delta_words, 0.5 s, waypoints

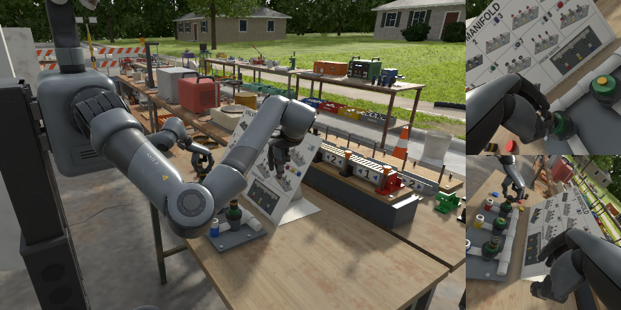R 133 388 797, -1 100 0, -12 0 99, 37, tips 16 20 123, 26 74 124, 6 74 125, -13 40 66. L -127 525 1074, 0 100 1, -89 0 -45, 20, tips 18 -30 123, 25 -65 124, 6 -68 124, -13 -41 66. Base. Camera 665, 0 39 92, 100 0 0

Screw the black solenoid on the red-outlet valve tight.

R away 1 tipaway 0 open 1t499500500i500500501m500500500r500500500 L left 5 up 1 away 4 cw 63 close 17t502472489i499515495m500514495r500500494 B500500500
